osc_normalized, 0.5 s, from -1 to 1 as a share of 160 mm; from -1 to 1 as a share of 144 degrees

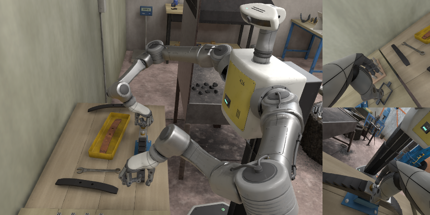R 461 -253 149, 0 0 -100, -95 30 0, 2, tips 17 37 122, 19 64 123, 7 47 78, -11 43 69. L 541 195 234, 0 0 -100, -98 18 0, 50, tips 13 -17 134, 26 -84 135, 7 -84 135, -11 -44 72. Base. Camera 624 850 939, -19 -83 -52, -98 19 5

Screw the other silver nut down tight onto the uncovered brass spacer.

[0.009, -0.004, 0.000, 0.000, 0.001, -0.151, 1.00, 0.007, 0.050, -0.028, 0.006, -0.036, -0.025, 0.001, 0.001, -0.024, 0.000, 0.007, -0.027, 0.001, 0.002, -0.001, 0.000, 0.000, 0.000, 0.03, 0.000, 0.000, 0.000, 0.000, 0.000, 0.000, 0.000, 0.000, 0.000, 0.000, 0.000, 0.000, 0.000, 0.000, 0.000]
